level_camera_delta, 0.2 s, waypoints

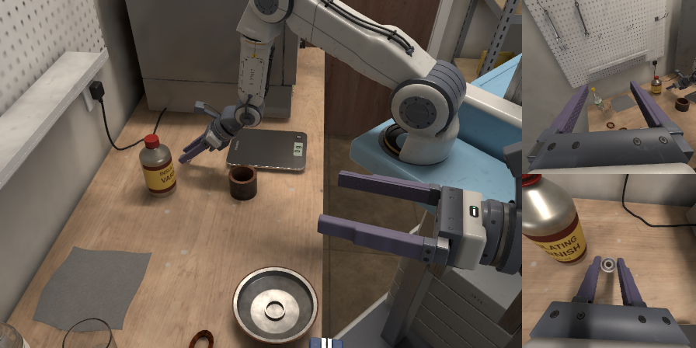R -208 726 881, -73 67 14, 18 -1 98, 30. L 83 329 319, -93 7 36, 37 17 91, 80. Camera 775, 0 67 74, 100 1 0

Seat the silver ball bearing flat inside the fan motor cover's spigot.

R536481451501480497470 L500500500
